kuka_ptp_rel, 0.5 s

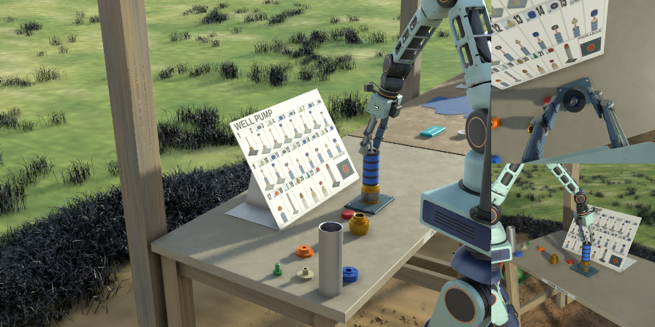R joints 15 26 3 112 15 28 -42, 547 -74 1002, 28 8 -96, 29 -96 0, 66. Torso joints 423. Base. Camera -872 1195 1656, 81 -46 -35, -51 -86 -4

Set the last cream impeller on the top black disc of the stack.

PTP_REL {A1 -4.74, A2 -10.06, A3 -1.29, A4 11.06, A5 -3.33, A6 1.02, A7 6.08}
